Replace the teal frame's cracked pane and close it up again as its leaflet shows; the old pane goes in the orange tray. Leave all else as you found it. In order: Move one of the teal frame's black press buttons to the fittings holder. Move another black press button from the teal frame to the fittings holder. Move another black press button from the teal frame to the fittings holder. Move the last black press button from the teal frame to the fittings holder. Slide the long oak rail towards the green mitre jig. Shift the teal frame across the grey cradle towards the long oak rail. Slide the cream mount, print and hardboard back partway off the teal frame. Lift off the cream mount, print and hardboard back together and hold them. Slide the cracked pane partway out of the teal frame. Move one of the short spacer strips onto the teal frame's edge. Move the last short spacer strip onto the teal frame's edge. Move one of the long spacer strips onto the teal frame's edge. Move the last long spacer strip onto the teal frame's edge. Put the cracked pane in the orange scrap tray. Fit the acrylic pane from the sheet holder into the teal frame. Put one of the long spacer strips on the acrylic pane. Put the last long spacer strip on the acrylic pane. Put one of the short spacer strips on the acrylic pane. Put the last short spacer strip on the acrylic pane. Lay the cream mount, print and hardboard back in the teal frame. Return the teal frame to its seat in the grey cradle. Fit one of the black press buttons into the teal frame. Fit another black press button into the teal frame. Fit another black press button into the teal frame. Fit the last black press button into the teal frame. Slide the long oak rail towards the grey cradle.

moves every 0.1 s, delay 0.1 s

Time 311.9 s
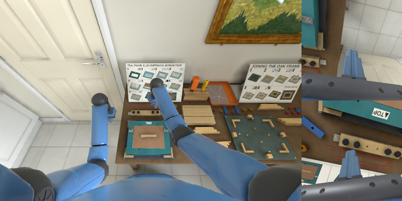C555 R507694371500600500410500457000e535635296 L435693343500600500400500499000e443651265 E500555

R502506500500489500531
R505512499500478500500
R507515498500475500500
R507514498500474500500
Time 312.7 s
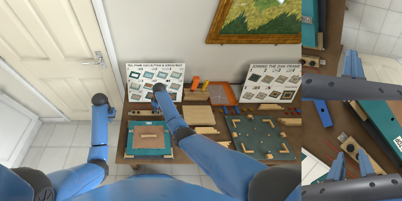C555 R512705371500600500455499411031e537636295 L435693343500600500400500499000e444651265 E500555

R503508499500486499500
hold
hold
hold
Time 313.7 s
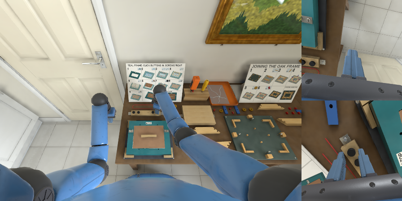C555 R513707370500600500466500406031e537636295 L435693343500600500400500499000e444651265 E500555

R499518501
R499512501
R499502500501500501500
R500500499
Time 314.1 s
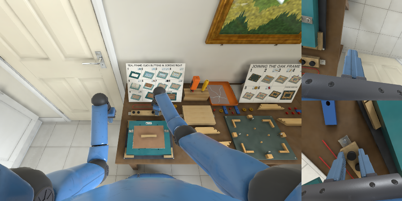C555 R512712370500600500466500406031e537635296 L435693343500600500400500499000e444651265 E500555

hold
R500499500500500500469
hold
hold
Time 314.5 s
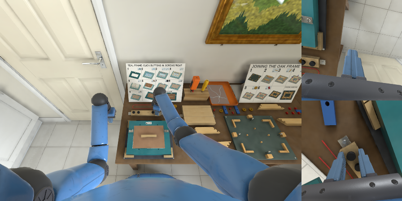C555 R512712370500600500466500406031e537635296 L435693343500600500400500499000e444651265 E500555

hold
hold
hold
R500498500
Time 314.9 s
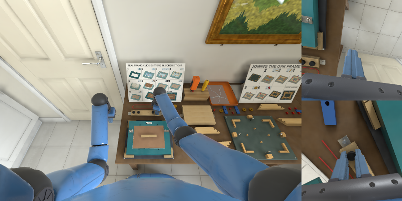C555 R512712370500600500466500406019e537635296 L435693343500600500400500499000e444651265 E500555

R500492500
R500484500
R500476500
R500472497
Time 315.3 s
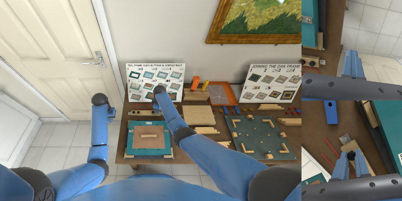C555 R512705370500600500466500406018e537636295 L435693343500600500400500499000e444651265 E500555

R500476487
R500483474
R500492462
R499498454
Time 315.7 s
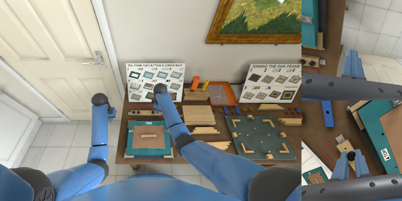C555 R512697363500600501466500406018e538640289 L435693343500600500400500499000e444651265 E500555

R499501450
R499501449
R499501450
R499501450
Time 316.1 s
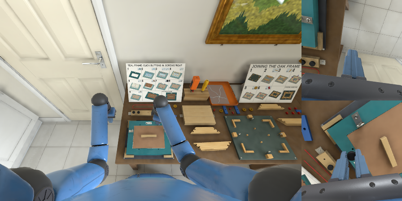C555 R512697338500600501466501406018e544651266 L435693343500600500400500499000e444651265 E500555

R499501450
R499501450
R499501450
R499501452
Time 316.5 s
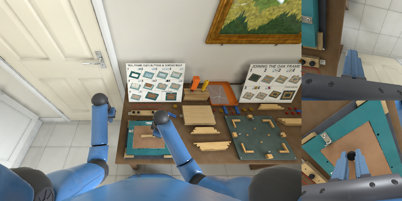C555 R511697316500600501467501406018e551654248 L435693343500600500400500499000e444651265 E500555

R500505461
R500509472
R499507485
hold
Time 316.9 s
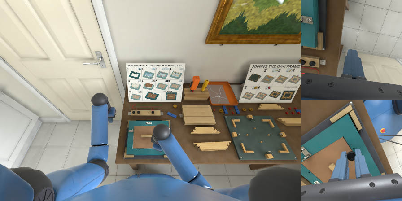C555 R511700303500600500467500406018e557654239 L435693343500600500400500499000e444651266 E500555

R500500500
hold
R500501499
R501507499
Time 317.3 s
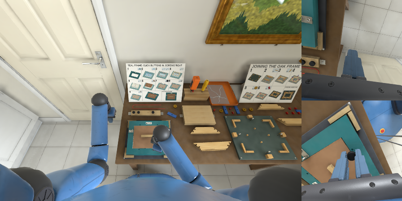C555 R511700303500600500466500406018e557654239 L435693343500600500400500499000e444651265 E500555

R501512499
R500512500
R500509500
R500507500
